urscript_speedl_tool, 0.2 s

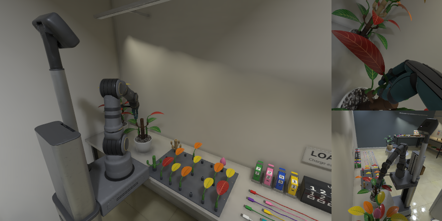R -235 441 1086, 0 100 0, 0 0 100, 4, tips 13 29 104, 21 45 105, 5 46 105. Base. Camera 715, -1 34 94, 100 2 0

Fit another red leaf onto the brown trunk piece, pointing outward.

speedl(in_tool([-0.002, -0.001, 0.008, 0.00, 0.00, 0.00]), a=5)
rq_move(255)
set_thumb([0.000, 0.000, 0.000])
set_index([0.000, 0.000, 0.000])
set_middle([0.000, 0.000, 0.000])
set_base([0.000, 0.000, 0.00])
